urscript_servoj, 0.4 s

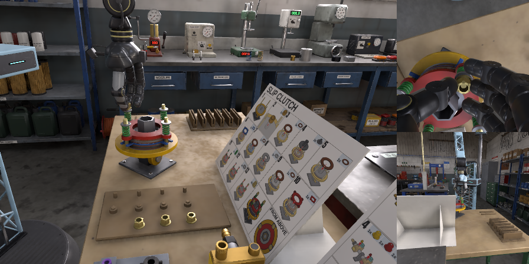R joints -2 27 17 124 -15 31 -68, 561 151 1034, 0 1 -100, -14 99 1, 14, tips 0 -19 176, 30 10 177, 0 19 179, -30 10 176. Torso joints 622. Base. Camera 990 -571 1308, -24 88 -41, 96 28 4
servoj([-0.0303, 0.4749, 0.3025, 2.1686, -0.2564, 0.5331, -1.1881])
rq_move(231)
set_thumb([0.000, -0.019, 0.176])
set_index([0.030, 0.010, 0.177])
set_middle([0.000, 0.019, 0.179])
set_ring([-0.030, 0.010, 0.176])
set_torso([0.622])
set_base([0.000, 0.000, 0.0000])

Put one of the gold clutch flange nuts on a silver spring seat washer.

servoj([-0.2293, 0.4591, 0.0705, 2.1712, -0.0545, 0.5180, -0.4846])
rq_move(255)
set_thumb([0.000, -0.014, 0.174])
set_index([0.030, 0.009, 0.176])
set_middle([0.000, 0.006, 0.175])
set_base([0.000, 0.000, -0.0005])
